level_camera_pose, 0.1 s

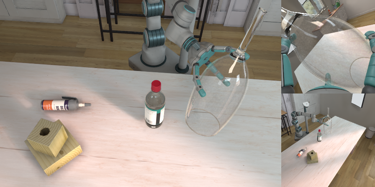R 317 725 651, 61 18 -77, -44 88 -15, 184, tips 0 -108 176, 101 59 171, -95 54 176. Camera 1063, 0 78 62, 100 1 0
R579681413561518423456588485184t500500500i500500500m500500500

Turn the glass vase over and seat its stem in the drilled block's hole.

R573673407557516419445581478184t500527507i447470512m556479507
